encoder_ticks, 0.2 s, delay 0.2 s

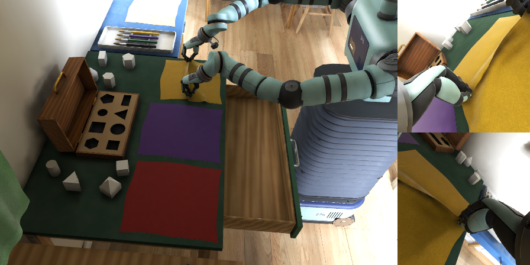R joints 90 36 -81 58 -136 62 -141, 718 -131 840, 0 0 -100, 100 -4 0, 0, tips 15 42 101, 18 53 105, 5 49 104. L joints 82 23 -61 52 62 -69 68, 714 61 822, 2 0 -100, -100 4 -2, 0, tips 12 -31 103, 17 -36 103, 4 -33 103. Torso joints 186. Base. Camera 681 1032 1728, -1 -65 -76, -100 -4 5
3076,2457,1122,2708,501,2757,446,0,15,42,101,18,53,105,5,49,104,2982,2314,1356,2641,2756,1260,2822,0,12,-31,103,17,-36,103,4,-33,103,186,0,0,2048

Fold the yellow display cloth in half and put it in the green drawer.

3076,2458,1122,2710,501,2758,447,0,19,73,78,16,28,92,4,38,99,2994,2320,1366,2648,2777,1231,2821,0,14,-46,97,15,-25,97,5,-32,102,186,0,0,2048
